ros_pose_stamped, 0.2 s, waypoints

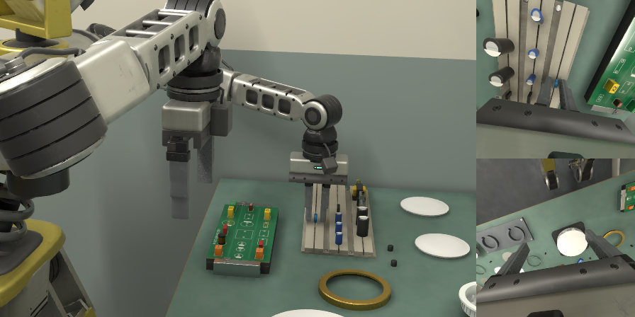R 313 -137 1070, 0 0 -100, 0 100 0, 110. L 427 378 828, 0 0 -100, -100 -8 0, 17. Base. Camera 527 -961 1411, -18 93 -33, 98 20 2
right_pose: {position: {x: 0.3126, y: -0.1373, z: 1.0697}, orientation: {x: 0.000, y: -1.000, z: 0.000, w: 0.000}}
right_gripper: {position: 0.1100}
left_pose: {position: {x: 0.4271, y: 0.3784, z: 0.8276}, orientation: {x: -0.734, y: 0.680, z: -0.001, w: 0.000}}
left_gripper: {position: 0.0169}
base: {forward: 0.0000, left: 0.0000, turn_left: 0.000}

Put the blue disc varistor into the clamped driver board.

left_pose: {position: {x: 0.4271, y: 0.3784, z: 0.8276}, orientation: {x: -0.734, y: 0.679, z: -0.001, w: 0.000}}
left_gripper: {position: 0.0000}
